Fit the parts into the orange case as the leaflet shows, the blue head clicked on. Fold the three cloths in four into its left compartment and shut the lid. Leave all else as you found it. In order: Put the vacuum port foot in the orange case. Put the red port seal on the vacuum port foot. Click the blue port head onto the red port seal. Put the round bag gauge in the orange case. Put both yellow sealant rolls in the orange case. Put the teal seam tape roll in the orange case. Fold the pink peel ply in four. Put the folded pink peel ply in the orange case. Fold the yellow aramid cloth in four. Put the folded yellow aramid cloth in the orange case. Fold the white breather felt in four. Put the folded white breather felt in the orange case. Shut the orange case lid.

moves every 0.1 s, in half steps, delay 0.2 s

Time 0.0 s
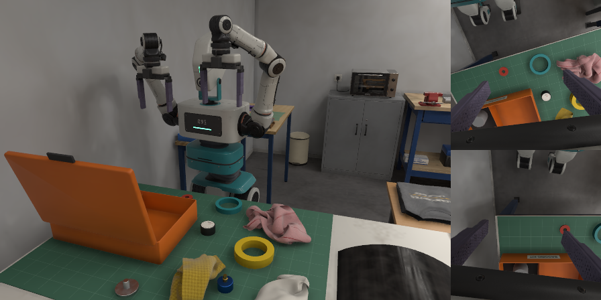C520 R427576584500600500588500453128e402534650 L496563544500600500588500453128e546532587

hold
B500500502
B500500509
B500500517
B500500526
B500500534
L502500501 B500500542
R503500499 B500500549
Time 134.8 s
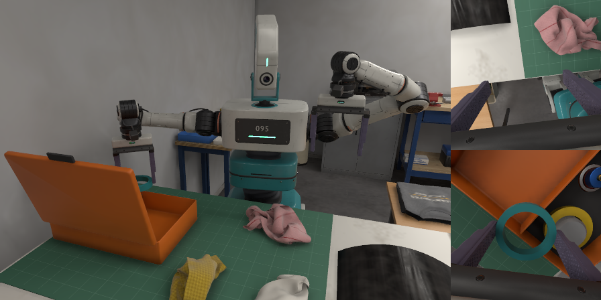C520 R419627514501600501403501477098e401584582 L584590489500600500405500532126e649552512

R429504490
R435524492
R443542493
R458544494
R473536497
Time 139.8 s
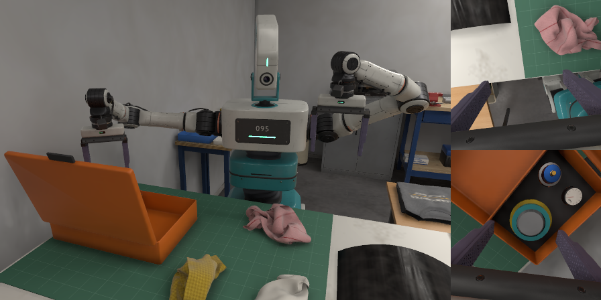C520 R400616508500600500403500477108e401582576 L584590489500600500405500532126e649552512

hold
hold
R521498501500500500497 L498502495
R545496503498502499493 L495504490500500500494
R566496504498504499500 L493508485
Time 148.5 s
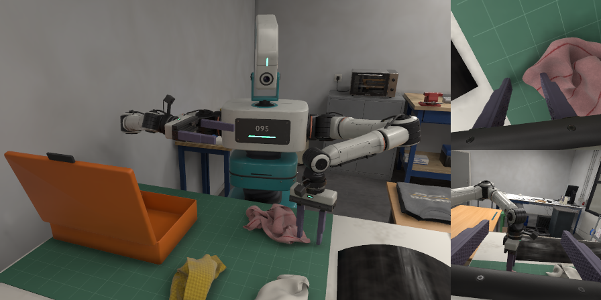C520 R499574491591504459459500409126e401589582 L564655469500600500416500554050e634574490

L500510500
L500500500
hold
hold
L500500500500500500500
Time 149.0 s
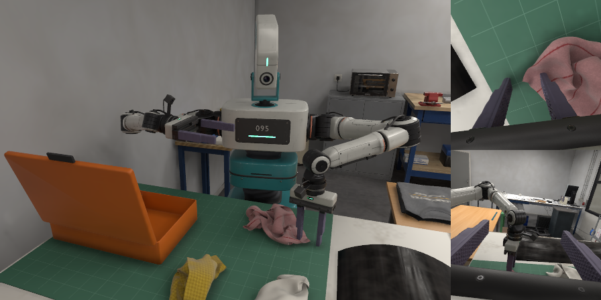C520 R499574491591503459459500409126e401589582 L564656469500600500416500554050e634574490

hold
hold
hold
L500500500500500500493
hold
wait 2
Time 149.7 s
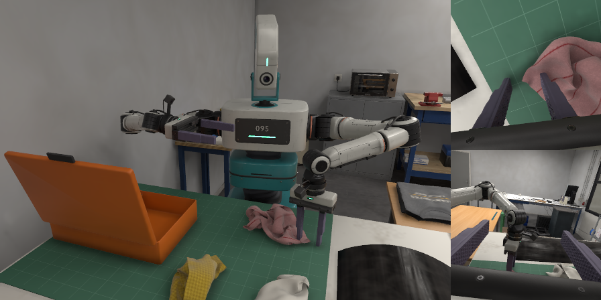C520 R499574491591504459459500409126e401589582 L564656469500600500416500554050e634574490

L500502500
L500506500
L502506501500500500492
L502506501
hold
hold
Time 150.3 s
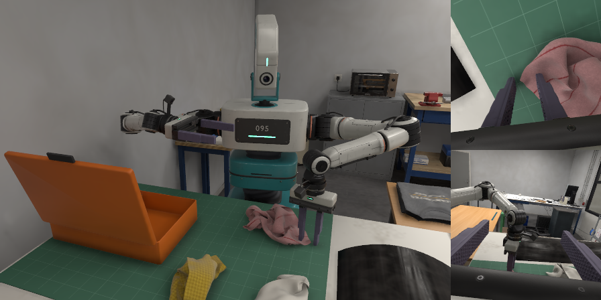C520 R499574491591503459459500409126e401589582 L563657469499600500416499554036e634574490

L503508499501500498493
hold
hold
hold
L504506499499500497492
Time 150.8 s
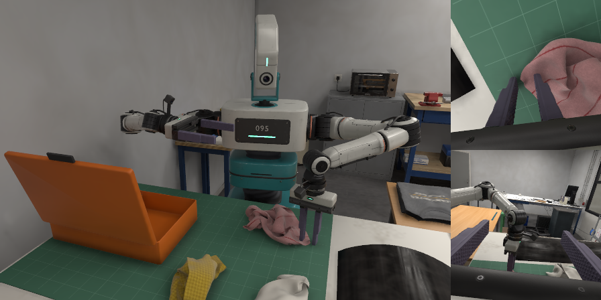C520 R499574491591503459459500409126e401589582 L563657469499600500416499554029e634575490

hold
hold
hold
L503508499500500500493
hold
L505508498501500498497
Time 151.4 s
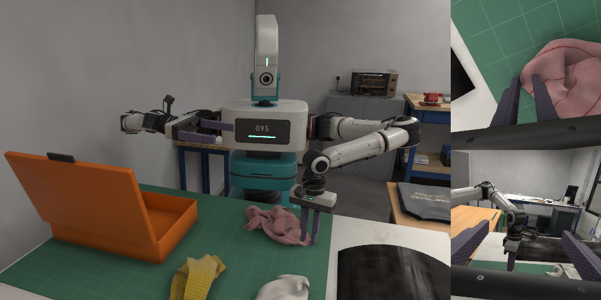C520 R499574491591503459459500409126e401590582 L563657469499600500416499554022e634574490

L505506498
L504506499499500497496
hold
L503506499501498498497
hold
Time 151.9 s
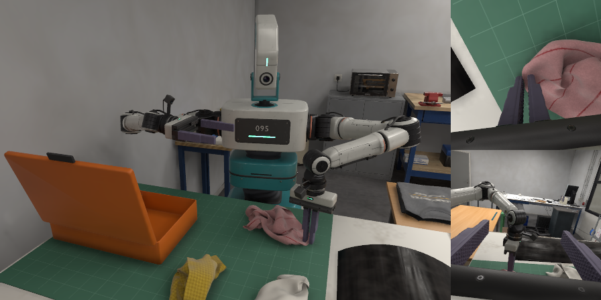C520 R499574491591503459459500409126e401590582 L563657469499600500416499554008e635575490

L503508499
hold
L503506499
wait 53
L500490500
L497474501
L492456504498502499500
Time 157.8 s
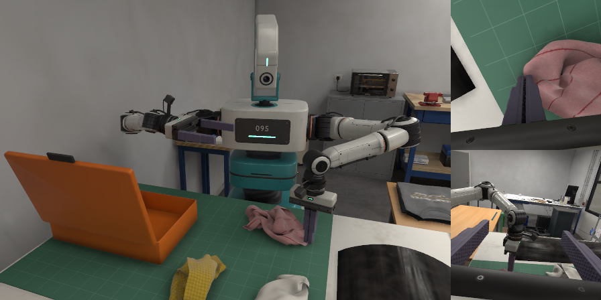C520 R499574491591503459459500409126e401589582 L563656469500600500415499553002e634575490

L490446505
L486440504495504502500
L483440505492508506500
L483442507491510507500
L481442506489510507500
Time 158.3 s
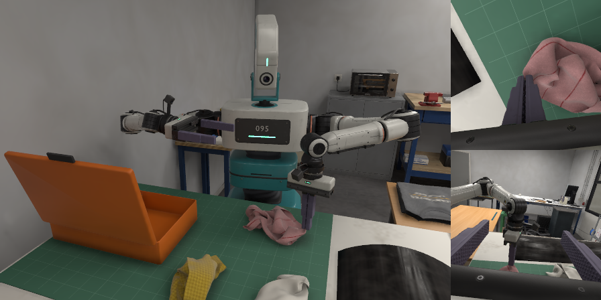C520 R499574491591503459459500409126e401590582 L561643470498600497417500556002e634570491

L479442505489508507500e502472511
L478446507491508507500e502474511
L483458507494508506500e501482509
L488472504494506504500
L493486502
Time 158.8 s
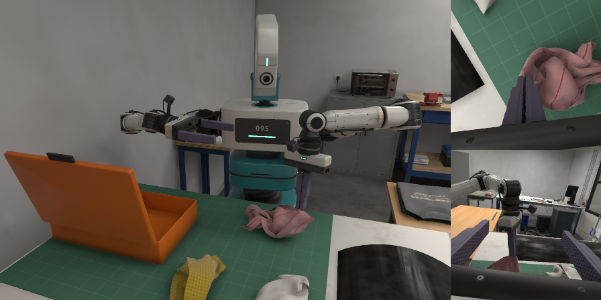C520 R499574491591503459459500409126e401589582 L555627472491599488422501563002e635563494

hold
L500500500
hold
hold
hold
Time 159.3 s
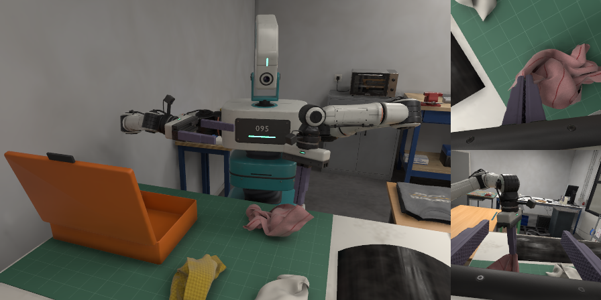C520 R499574491591504459459500409126e401590582 L554625473489598486423501564002e635561495

hold
hold
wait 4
L496484501497502503500
L491464501493506508500
L487446502489510513500
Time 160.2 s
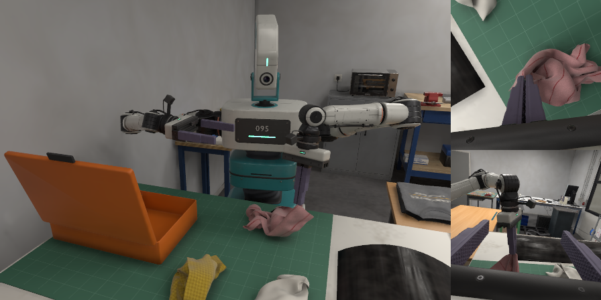C520 R499574491591504459459500409126e401590582 L554624473489598486423501564002e635561495

L485434501486512514500
L485430501486512516500
L484430503486512516500
L485430501486514516500
L487428500486514516500e520490522
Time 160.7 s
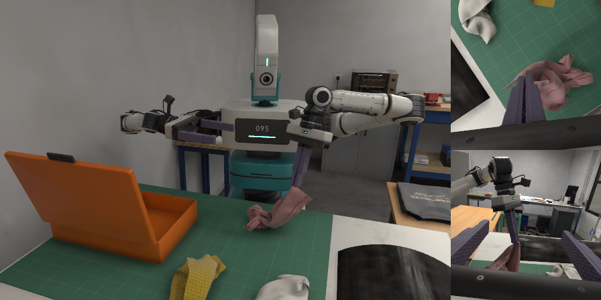C520 R499574491591503459459500409126e401590582 L550608473475594477430499571002e640559499

L487428500486512516500
L487430502485512518500
L489430500485514518500
L492428499487514519500
L490428499488514521500
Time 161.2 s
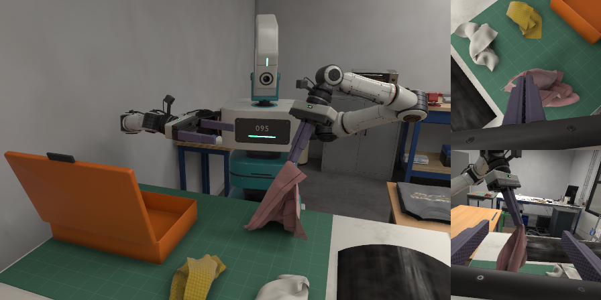C520 R499574491591503459459500409126e401589582 L547588473457584468440499580002e645558505

L490428499488514523500
L490428499489514526500e522512516
L490428499489514526500e520512516
L490428499487516525500e516514510
L490428499487516525500e513514507
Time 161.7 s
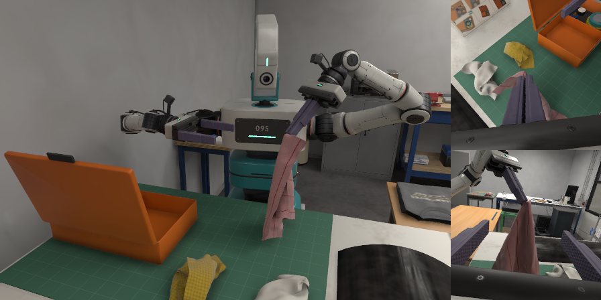C520 R499574491591503459459500409126e401589582 L544568473436569467452497587002e650560508

L492426497489514526500
L492426497489514526500
L492428497489516526500
L492430497489514524500
L494444498491512518500
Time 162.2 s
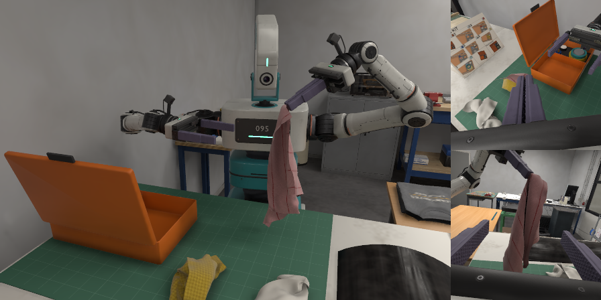C520 R499574491591504459459500409126e401590582 L542548473417547470465498594002e653563510

L496462501493508513500
L497480501495504507500
L500494500499500504500
hold
hold
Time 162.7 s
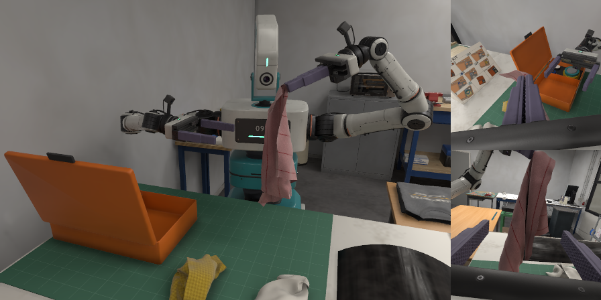C520 R499574491591504459459500409126e401590582 L541536473410535475473500596002e652565508

hold
hold
hold
hold
hold
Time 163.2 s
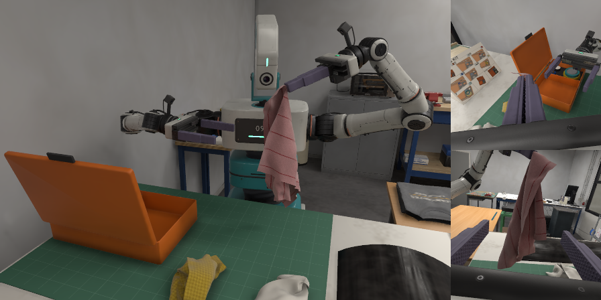C520 R499574491591504459459500409126e401590582 L541537472410534475473500596002e653565509

hold
hold
hold
hold
hold
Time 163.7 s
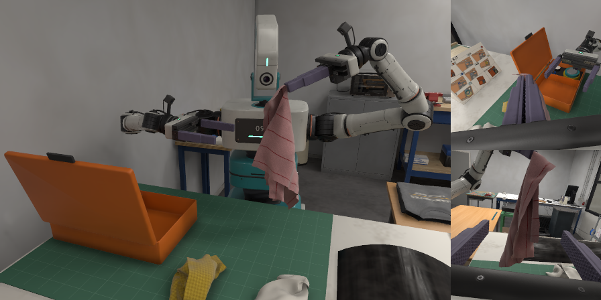C520 R499574491591504459459500409126e401590582 L541537472410534475473500596002e653565509

hold
hold
hold
hold
hold
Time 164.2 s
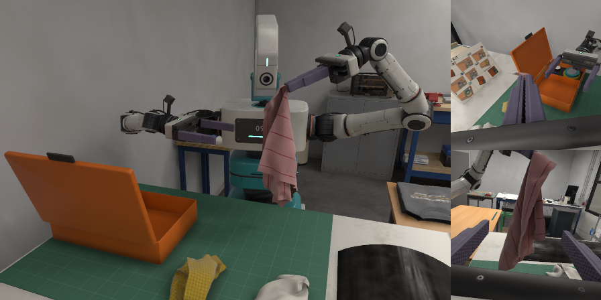C520 R499574491591504459459500409126e401590582 L541537472410534475473500596002e653565509

hold
hold
hold
hold
hold
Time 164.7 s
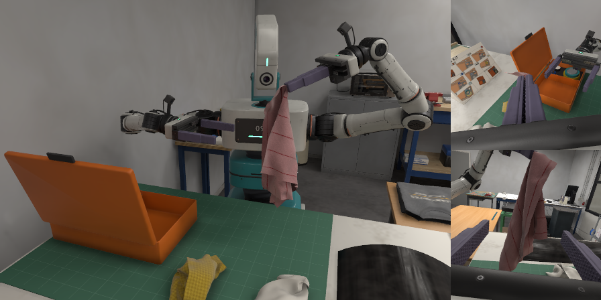C520 R499574491591504459459500409126e401590582 L541537472410534475473500596002e653565509

hold
hold
hold
hold
hold
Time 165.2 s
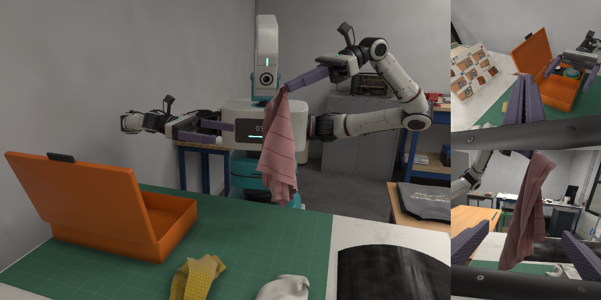C520 R499574491591504459459500409126e401590582 L541537472410534475473500596002e653565509

hold
hold
hold
hold
hold
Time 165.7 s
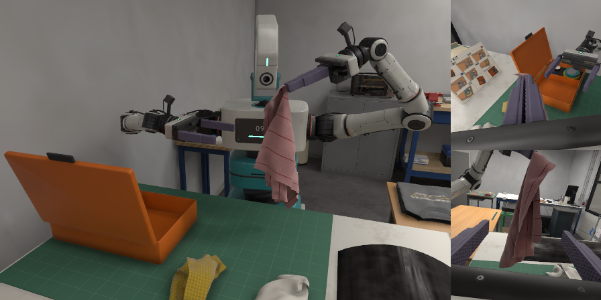C520 R499574491591504459459500409126e401590582 L541537472410534475473500596002e653565509

hold
hold
hold
hold
hold
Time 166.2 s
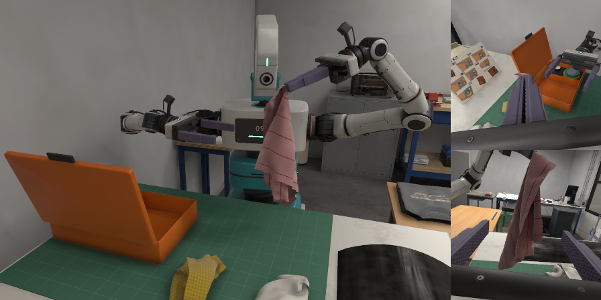C520 R499574491591504459459500409126e401590582 L541537472410534475473500596002e653565509

hold
hold
hold
hold
hold
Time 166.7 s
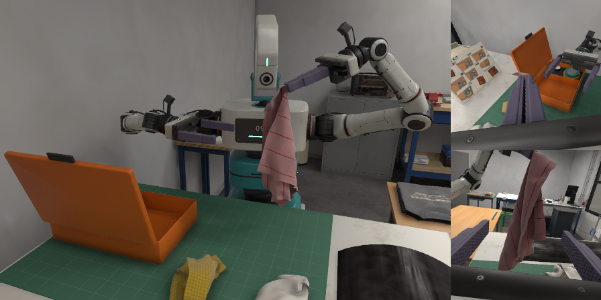C520 R499574491591504459459500409126e401590582 L541537472410534475473500596002e653565509

R505510485500498500496
R513524470500496500484
R518536453500494500500 L499500497
R522542442500492500473
R524544438500490500500
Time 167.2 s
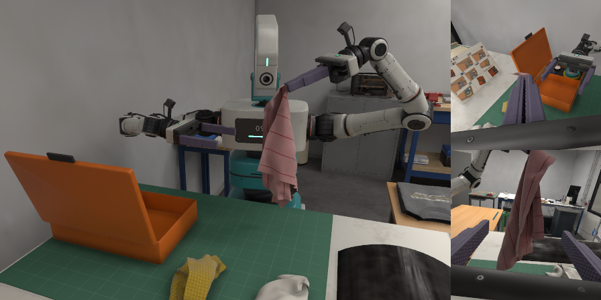C520 R501577486592503461461500408126e401591577 L541537472410534475473500596002e653565509

R524546438500492500488
R523548440500492500500
R525546441500492500488
R524546438500494500500
R522544442500494500495
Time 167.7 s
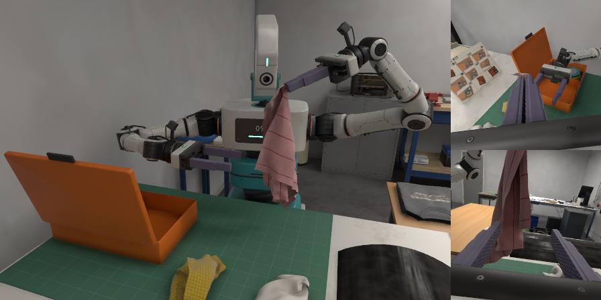C520 R507590470595503470470500405077e405598556 L541536472410534475473500596002e653565508

R518534455502494501500e525510454
R511524468501496503500
R506510483
hold
hold
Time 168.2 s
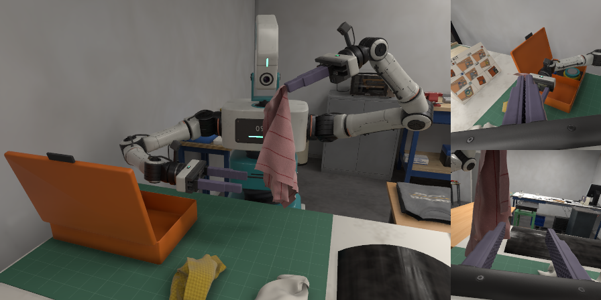C520 R512599457597504476476500403070e412604541 L541537472410534475473500596002e653565508

hold
hold
hold
hold
hold
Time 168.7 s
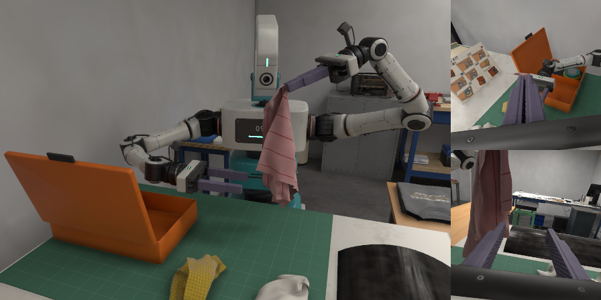C520 R512599457597504475475500403070e413604540 L541536472410534475473500596002e653565508

R496490505500492500495
R494480511500484500485
R496472518499478502500
R498470523499474502490
R501472522501470503500
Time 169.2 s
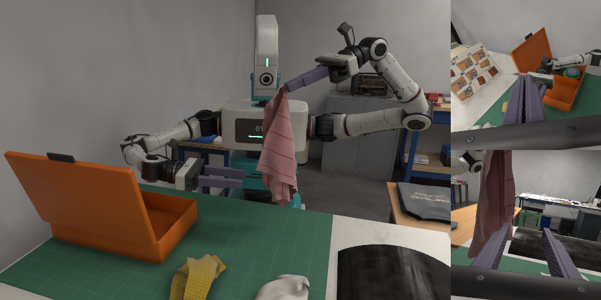C520 R512596459598504483483500401055e413603539 L541537472410534475473500596002e653565508

R505480521501472503500
R516486516499484502500
R526488511499494502497
R540492508
R548496502
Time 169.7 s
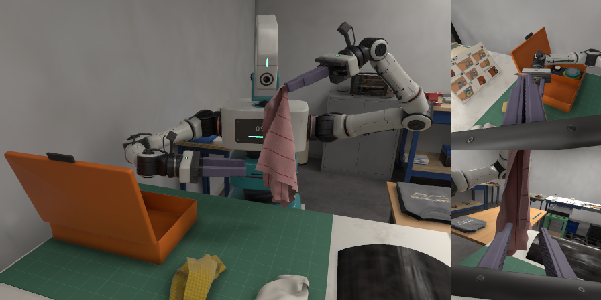C520 R514590464600506504504500400043e419599530 L541537472410534475473500596002e653565508

R543498498
R532498499
R517498500
hold
hold
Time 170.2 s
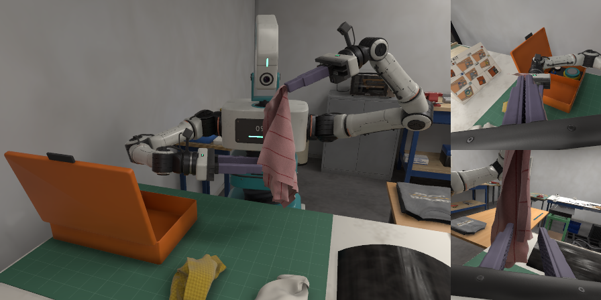C520 R524589464600507504504500400043e422599527 L541536472410534475473500596002e653565508

hold
hold
R500500500500500500460
R500500500500500500460
R500500500500500500460
R500500500500500500467
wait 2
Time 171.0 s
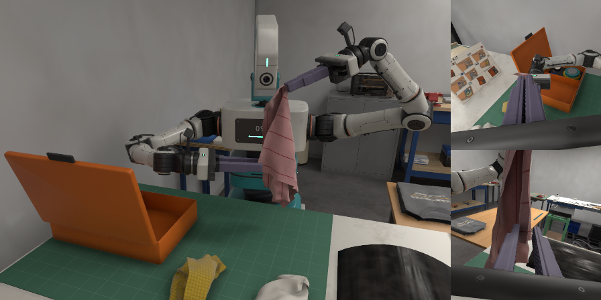C520 R524589464600507504504500400011e422599527 L541537472410534475473500596002e653565508

hold
hold
hold
hold
hold
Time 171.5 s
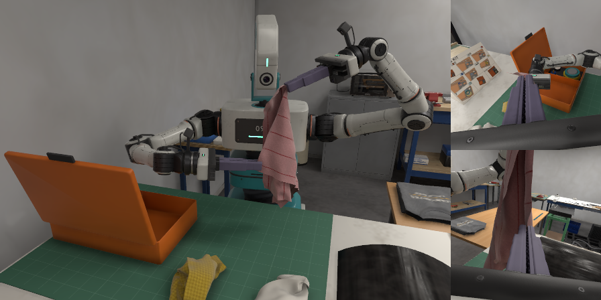C520 R524589464600507504504500400002e422599527 L541536472410534475473500596002e653565508

hold
hold
hold
hold
hold
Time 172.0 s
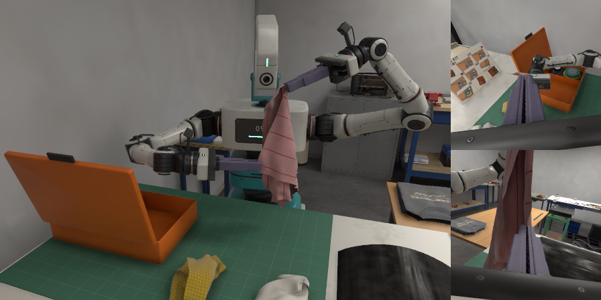C520 R524589464600507504504500400002e422599527 L541536472410534475473500596002e653565508

hold
hold
hold
R494498500501504504500 L503502497501496496500
R487494500500506511500 L505506491502492494500
R481492500500508517500 L507510486503488491500
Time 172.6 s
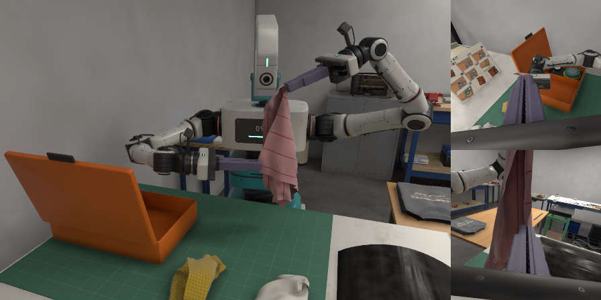C520 R524589464600507504504500400002e422599527 L541536472410534475473500596002e653565508

R479492499502510520500 L510514482507484487500
R479490499503510522500e483450517 L511514481507482487500e497488501
R477488498502510524500 L511518481505480487500e495478507
R479488499500512523500 L514520479505480487500e495476509
R481488500501512522500 L514520479505482487500
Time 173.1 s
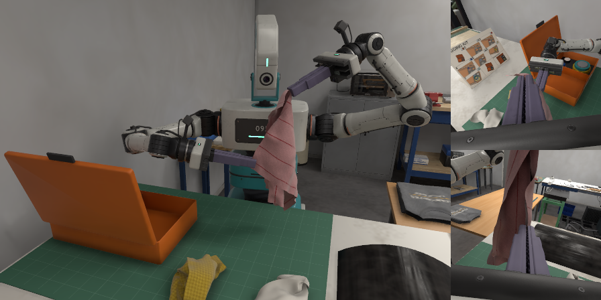C520 R520587464597522496496501400002e418590530 L543539468417543466461498592002e651562509

R482488498503510522500 L512520479507482487500
R484488497502510524500 L512522477507482487500
R486488497503512522500 L514524477507482487500
R488486498503514520500 L514524477508482488500
R488486498505514521500 L514526477510482489500
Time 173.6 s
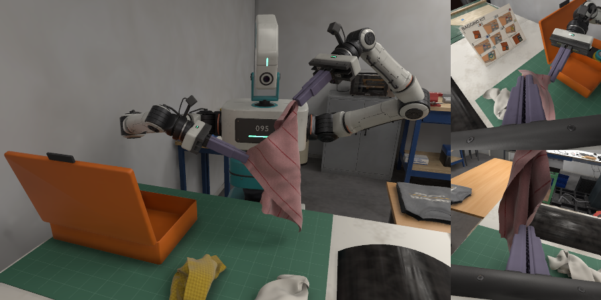C520 R514584464589543487485501401002e417577534 L546545462430555455445499584002e649556510

R488484498506514519500 L514530477510480489500
R488484498506514519500 L514532477510480489500
R488484498506514519500 L515532476510482491500
R488484498508516520500 L515534476512482491500
R489484496508516520500 L516538474512482489500
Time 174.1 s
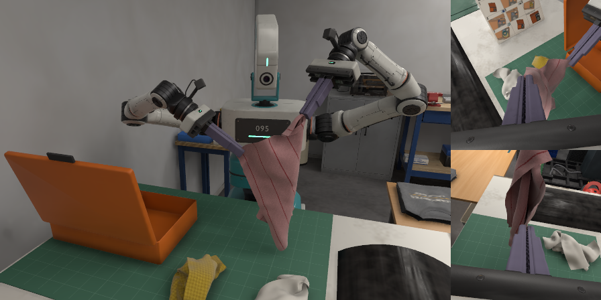C520 R511579463577559479472502404002e419566535 L550553456445566449431499573002e645553508

R490484499506514519500 L514540473510482489500
R490482499506514519500 L513542475510480489500
R490482499506516519500 L515542476510480491500e487492495
R492482497506514519500e531456502 L516542474510482491500
R494486498505510515500 L514532479509486493500
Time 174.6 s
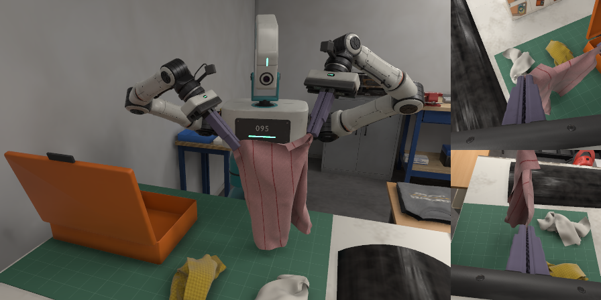C520 R508575463562574473459502409002e424555535 L554564449461576449419499559002e641551506

R496490499503508510500 L509524486506490494500
R498496499 L505512493
L501504498
R499498502500500500500
hold
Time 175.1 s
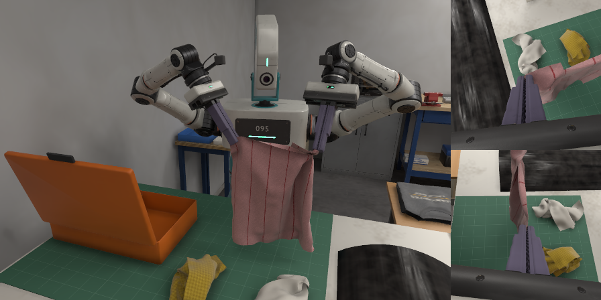C520 R506572462550581471450500413002e430548535 L557571444472582450413500550002e638550504

R500500500
hold
hold
hold
hold
